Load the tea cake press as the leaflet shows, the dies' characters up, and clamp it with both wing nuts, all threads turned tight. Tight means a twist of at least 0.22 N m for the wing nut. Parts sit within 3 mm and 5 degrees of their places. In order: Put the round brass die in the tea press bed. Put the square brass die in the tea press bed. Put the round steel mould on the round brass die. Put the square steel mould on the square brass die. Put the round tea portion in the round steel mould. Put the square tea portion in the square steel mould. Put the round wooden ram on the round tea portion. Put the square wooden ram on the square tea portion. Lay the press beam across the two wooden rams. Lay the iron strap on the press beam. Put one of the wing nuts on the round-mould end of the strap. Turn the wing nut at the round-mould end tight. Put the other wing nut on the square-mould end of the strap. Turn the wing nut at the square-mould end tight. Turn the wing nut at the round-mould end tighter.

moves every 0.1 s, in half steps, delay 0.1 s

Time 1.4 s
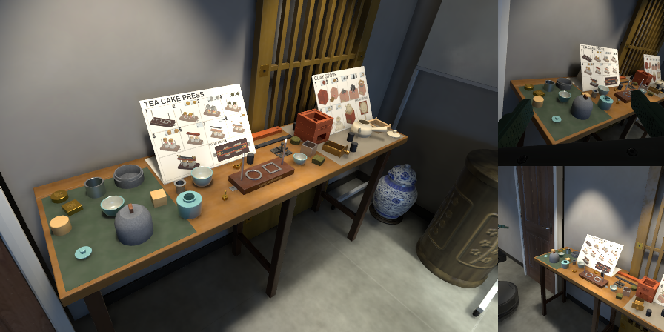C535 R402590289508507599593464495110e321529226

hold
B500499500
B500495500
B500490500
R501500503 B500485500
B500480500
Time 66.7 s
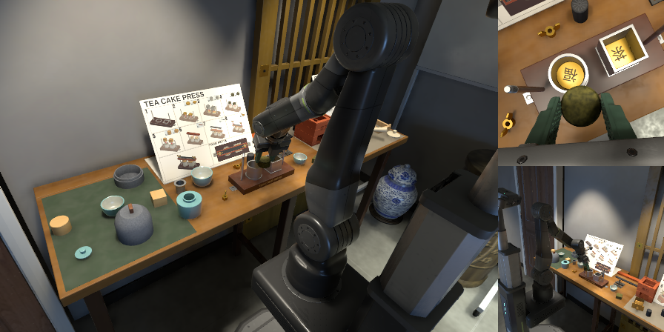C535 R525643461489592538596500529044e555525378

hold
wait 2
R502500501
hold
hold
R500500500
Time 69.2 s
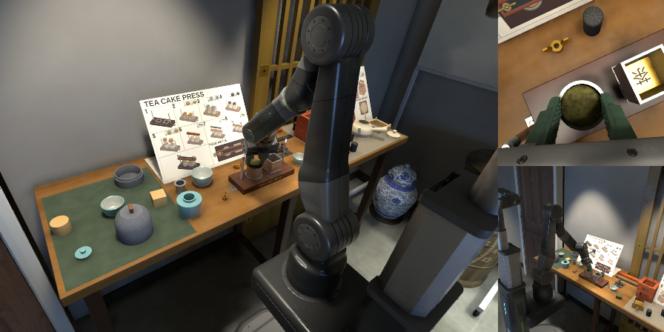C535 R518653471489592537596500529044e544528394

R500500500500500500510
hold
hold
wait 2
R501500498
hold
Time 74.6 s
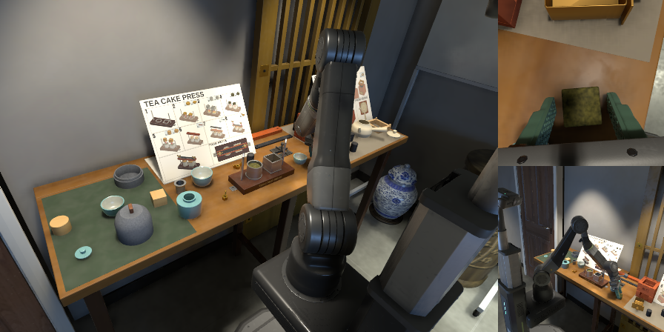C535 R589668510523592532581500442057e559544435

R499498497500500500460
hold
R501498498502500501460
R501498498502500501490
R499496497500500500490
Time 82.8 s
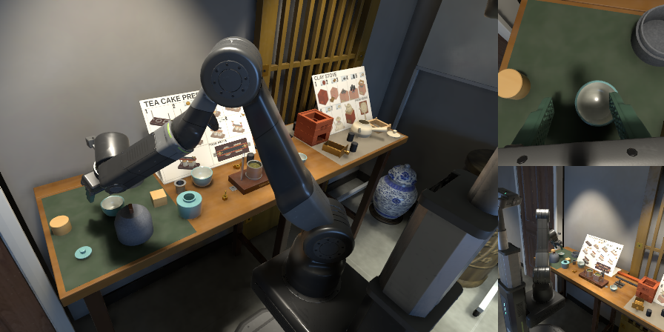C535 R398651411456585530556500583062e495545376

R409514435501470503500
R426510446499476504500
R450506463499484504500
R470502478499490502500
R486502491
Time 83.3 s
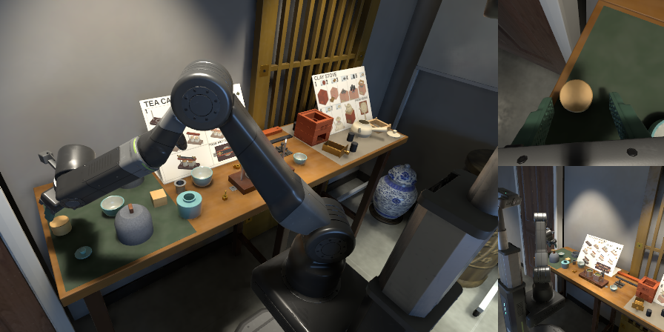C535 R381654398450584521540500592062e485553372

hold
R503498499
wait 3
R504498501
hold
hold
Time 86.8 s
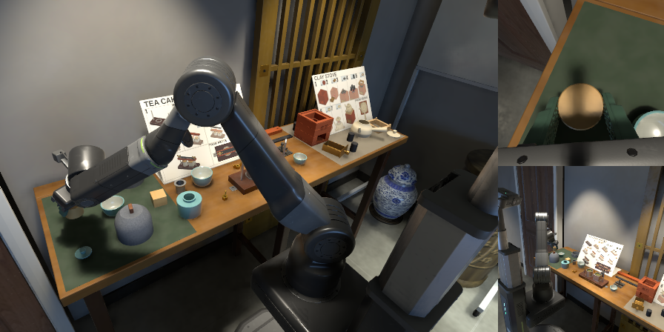C535 R391654407452584526548500587046e492547376

R618462551500528500500
R620464550501530498500
R620464550501530498500
R621466548500532500500
R623468549500534500500
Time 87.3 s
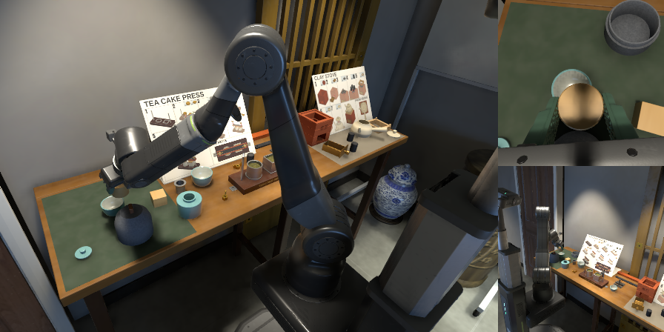C535 R422644420461584538569500572046e514534379

R625470547501536498500
R626476546501538498500
R629486544500542500500
R629494542500544500500
R631500539501546498500
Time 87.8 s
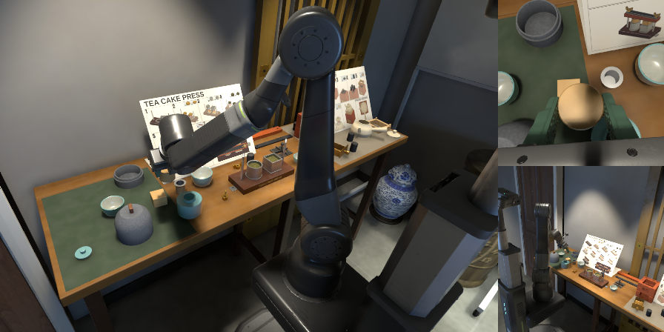C535 R455638432475584549590501544046e534528379

R633504537501548498500
R633504537501550498500
R633504537501554498500
R633506537501556498500
R633506537501558498500
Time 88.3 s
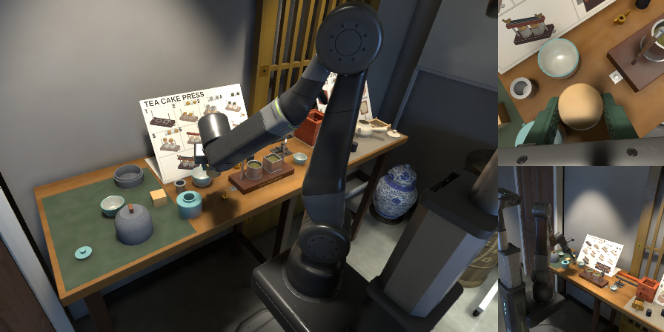C535 R490639442499584554600500501046e547526378

R627506542501558498500
R618508551501554498500
R599512557501548498500
R577512558501538498500
R552510551501528498500
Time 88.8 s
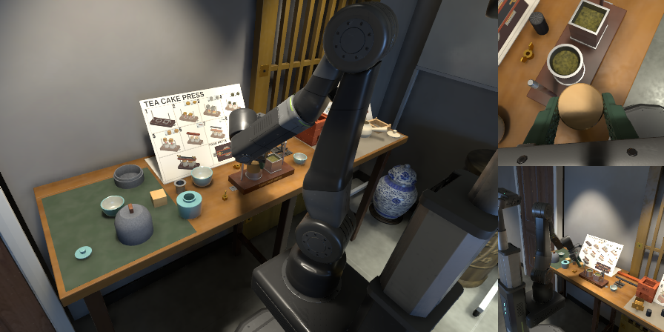C535 R520642455524584548589500455046e548526382

R531506537503516499500
R515504523503508499500
hold
R501500503
hold
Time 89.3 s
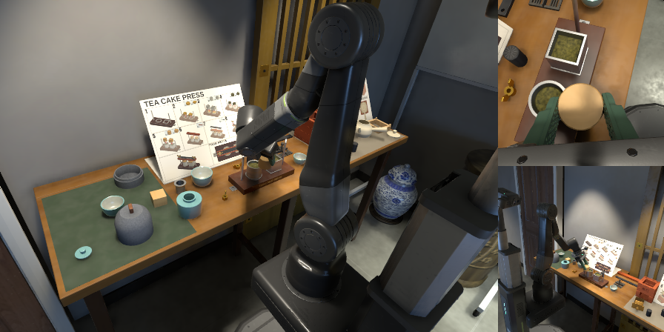C535 R527643462530583546584500446046e545527386

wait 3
R498500499
hold
R498500499
hold
hold
R496500505499500502500
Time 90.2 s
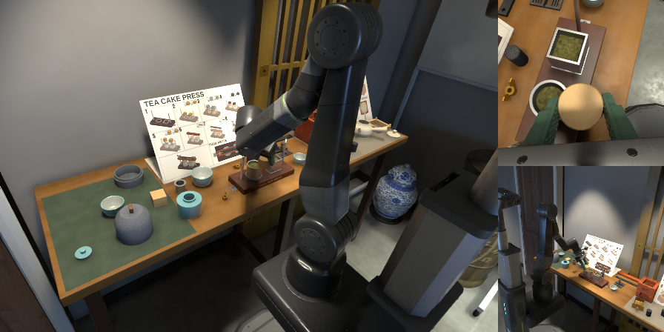C535 R526643462530583546584500446046e545527386

R491502514
R483504524
R476508532
R473510535
R473512533
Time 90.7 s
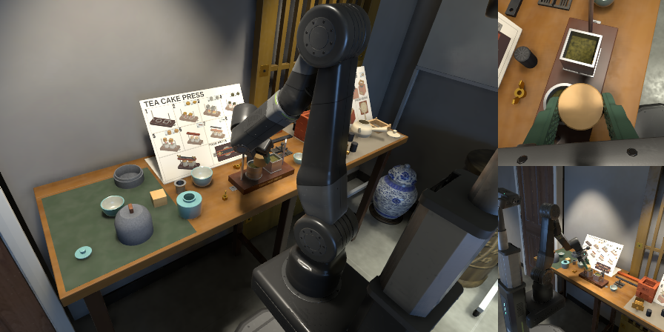C535 R521645468530584546584500446046e539528392

R481516523
R491518512
R497518503
R500518500
R500514500
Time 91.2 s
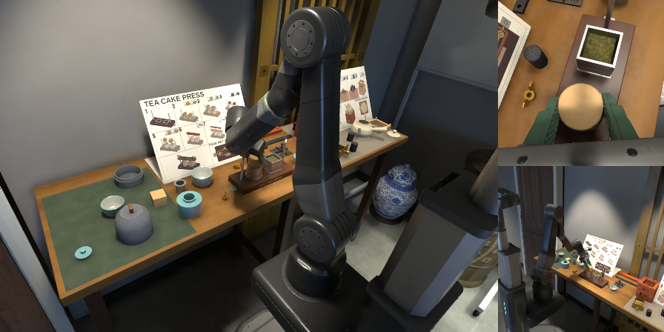C535 R518650472530584546584500446046e534530397

R500508500
R501502498
hold
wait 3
R503500499
hold
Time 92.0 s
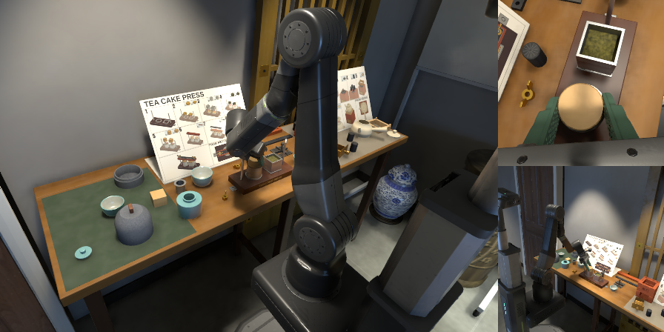C535 R519651472529584546584500446046e533531398

hold
hold
R501500498498502499510
hold
R500500500500500500500
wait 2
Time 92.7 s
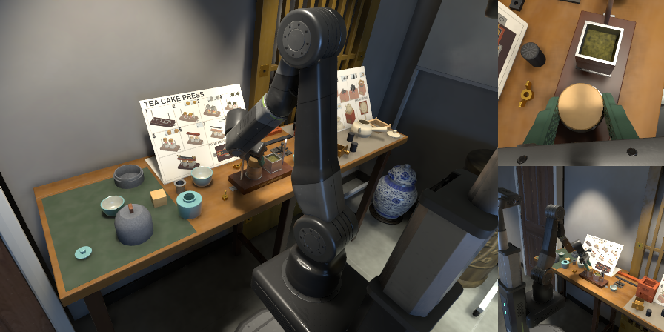C535 R519651471530584545584500445056e533531398

hold
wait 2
R503492499
R501484498
R495470492499498502500
R485460482499492502500
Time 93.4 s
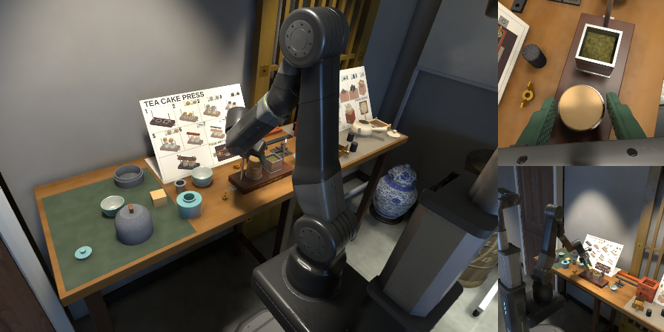C535 R518648471529584545584500446056e535530396

R472454466500484500500
R454458450498476499500
R431472437497464501500
R413488430495454502500
R397506431493446502500
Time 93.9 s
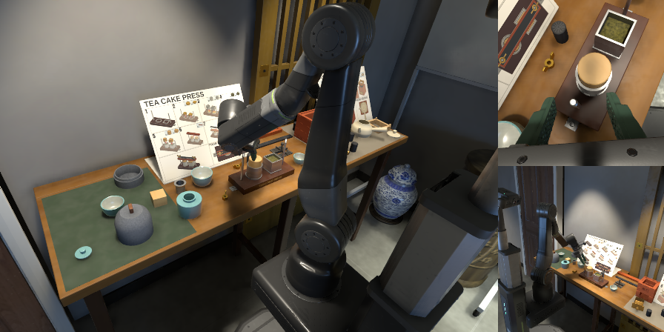C535 R503639457516585550595500470056e543527383

R389518437493442502503
R384528443493444502500
R382530449494450500500
R378532456494454500500
R376532460496458501500
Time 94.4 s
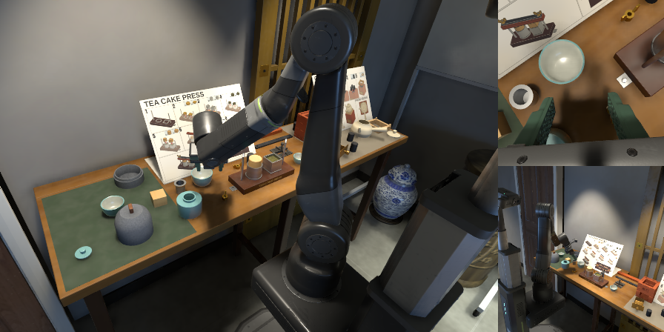C535 R473645443493588548599499517059e532529383

R378534460496462501500
R382532462496466501500
R397526467496470501500
R417520472497476501500
R444514480497484501500
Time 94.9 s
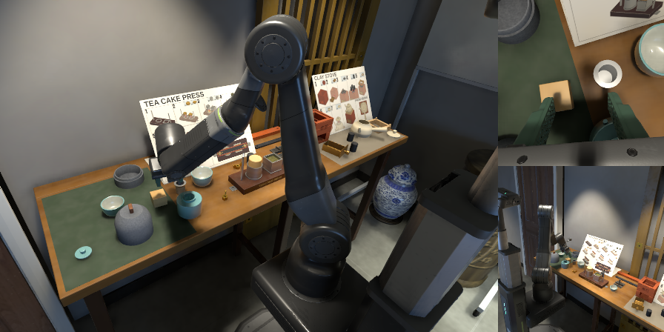C535 R444653434480589541590499544059e514535384

R464510487497490501500
R485504495499494502500
R496500499
R502498501
hold
hold
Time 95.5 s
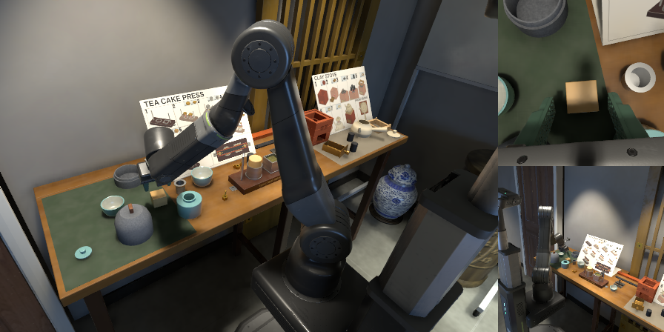C535 R439654432478589540587500549059e511536384

hold
hold
R504498501
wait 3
R499508504
R497520509
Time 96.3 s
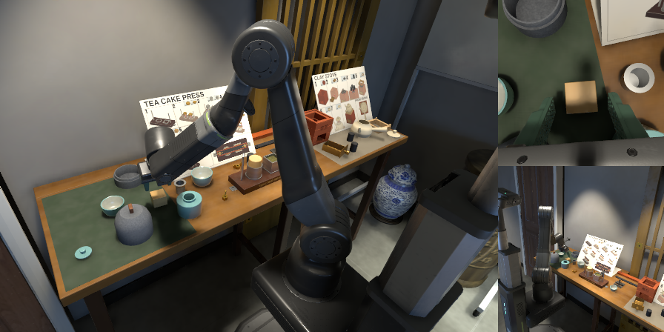C535 R440655433478589540587500549059e510537384

R494536511
R494544511
R497546508
R501540503
R502528501
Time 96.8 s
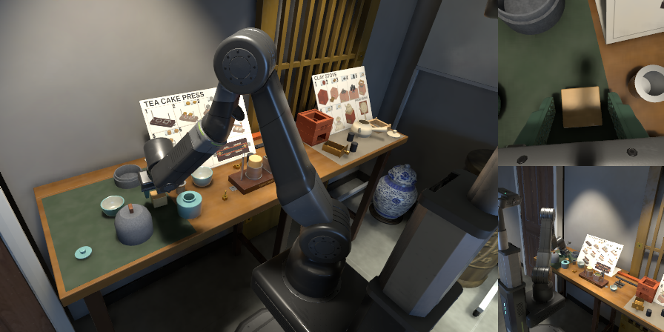C535 R438666435478589540587500549059e502542388

R502516501
R502508501
R503502499500500500500
hold
hold
R502498501500500500460
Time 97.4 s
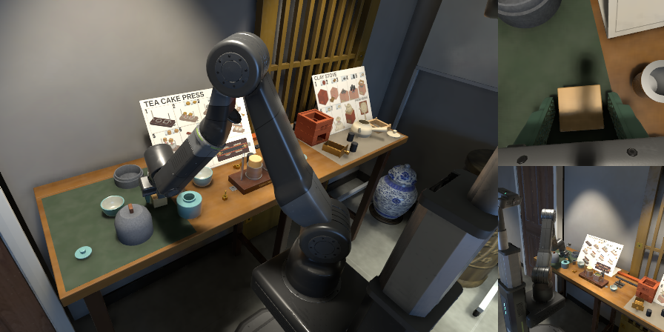C535 R438668435478589540587500549059e500543388

R502498501500500500460
R502498501500500500460
hold
R503498499500500500460
R503498499500500500490
R503496499500500500490
R502490501500500500490
R504480501
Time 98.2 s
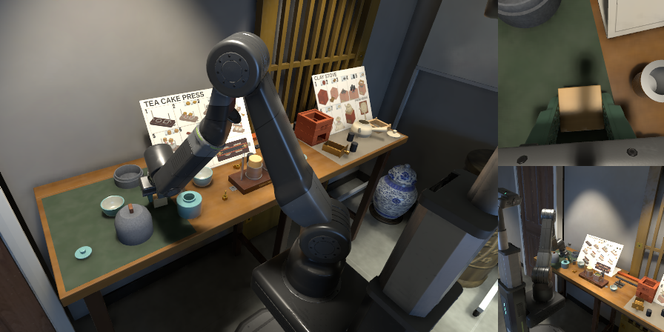C535 R438668435479589539587500548043e500543388

R512464502499502502500
R526450505500506500500
R547436511500512500500
R566428517500516500500
R585426522500520500500
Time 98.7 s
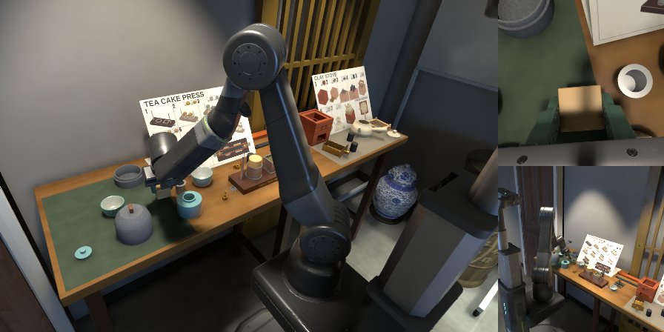C535 R445656437480589540590500543043e514535385

R598426523501524498500
R606428525501530498500
R609430527501534498500
R611432529500538500500
R611434529500542500500
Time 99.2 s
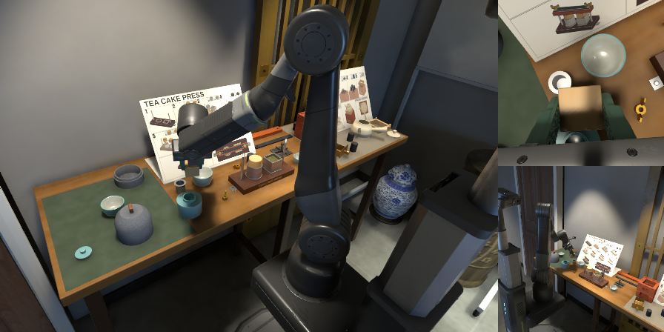C535 R471637443491589544598500519043e540527380

R613442530501546498500
R612450532501548498500
R612468536501550498500
R615486540501550498500
R616506544501552498500
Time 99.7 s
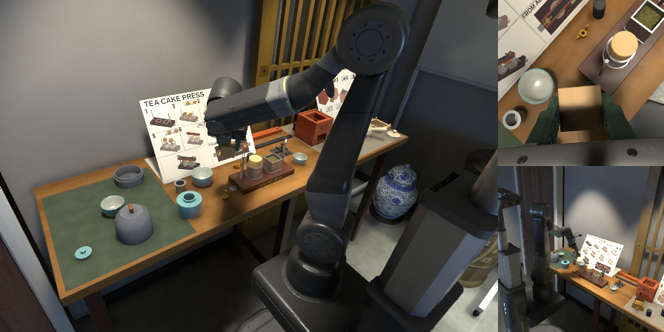C535 R501625452509590543597501477043e556525375

R616520548501552498500
R615528552501552496500
R615532552501550496500
R605540551501548498500
R591546550501542498500
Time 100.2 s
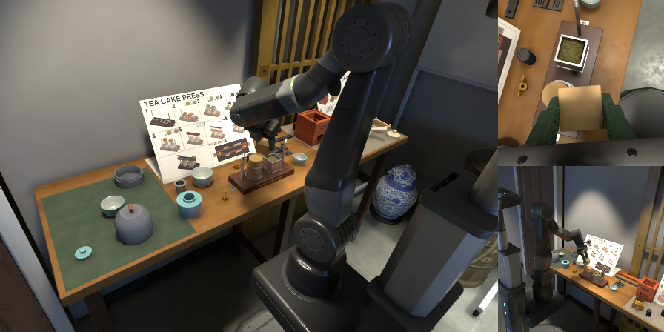C535 R531631464528590534577500436043e551526382

R567548543501532498500
R545546535501524498500
R523538525503514499500
R508528518503506499500
R502514507
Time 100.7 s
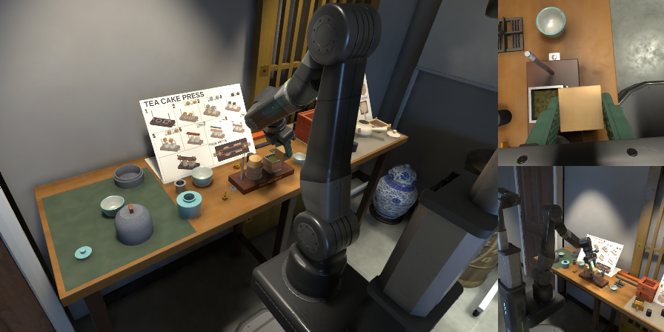C535 R544642474536589527561500420043e545528395

hold
R501500498
hold
hold
hold
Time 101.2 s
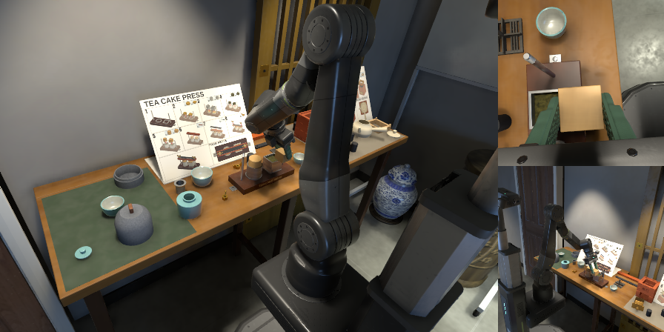C535 R544644474536589528560500420043e545528396

hold
hold
R499500497
hold
hold
R498498499
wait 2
R496500505
